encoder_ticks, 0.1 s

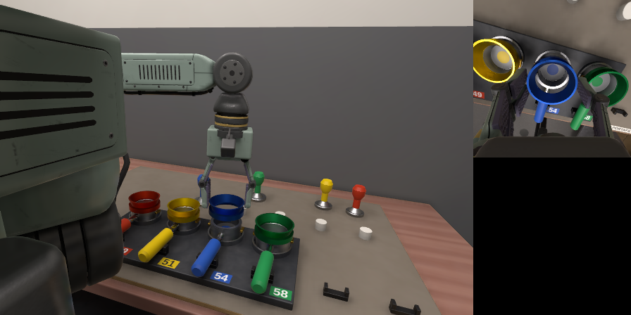R joints -59 110 68 131 61 93 87, 537 -73 111, 0 1 -100, 27 -96 0, 72. Torso joints 569. Base. Camera 78 -225 336, 92 27 -27, 30 -95 6
1378,3302,2818,3542,2737,3101,3040,72,569,0,0,2048

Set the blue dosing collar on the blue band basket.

1380,3293,2833,3553,2751,3089,3035,69,569,0,0,2048
